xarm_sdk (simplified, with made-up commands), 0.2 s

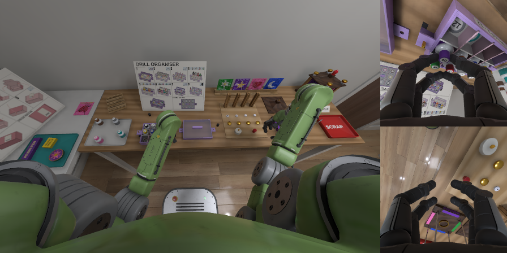R 408 -424 119, 0 0 -100, 88 48 0, 26, tips 18 -21 146, 18 21 147, -18 21 147, -18 -21 147. L 476 137 66, 44 25 -87, -50 87 0, 15, tips 18 16 146, 18 -14 146, -18 -6 143, -18 5 142. Base. Camera 101 -2 685, 53 -1 -85, -2 -100 0
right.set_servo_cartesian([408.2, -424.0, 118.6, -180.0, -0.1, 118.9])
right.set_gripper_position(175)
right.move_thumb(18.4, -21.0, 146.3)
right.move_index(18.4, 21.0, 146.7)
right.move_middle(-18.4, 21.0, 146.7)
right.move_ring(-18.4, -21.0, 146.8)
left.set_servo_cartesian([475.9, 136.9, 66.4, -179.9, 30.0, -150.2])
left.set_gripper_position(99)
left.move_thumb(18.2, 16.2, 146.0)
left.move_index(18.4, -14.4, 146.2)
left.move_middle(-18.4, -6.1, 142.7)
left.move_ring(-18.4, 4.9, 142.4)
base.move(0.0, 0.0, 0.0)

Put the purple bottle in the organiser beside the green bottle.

right.set_servo_cartesian([408.1, -424.1, 118.6, -180.0, -0.1, 118.9])
right.set_gripper_position(176)
right.move_thumb(18.4, -21.4, 147.1)
right.move_index(18.4, 21.5, 146.8)
right.move_middle(-18.4, 21.5, 146.8)
right.move_ring(-18.4, -21.5, 146.9)
left.set_servo_cartesian([475.8, 136.3, 61.9, -179.9, 30.0, -150.2])
left.set_gripper_position(0)
left.move_thumb(18.2, 0.0, 138.9)
left.move_index(18.4, 8.6, 135.2)
left.move_middle(-18.4, 6.0, 136.4)
left.move_ring(-18.4, -6.3, 136.3)
base.move(0.1, 0.1, 0.0)
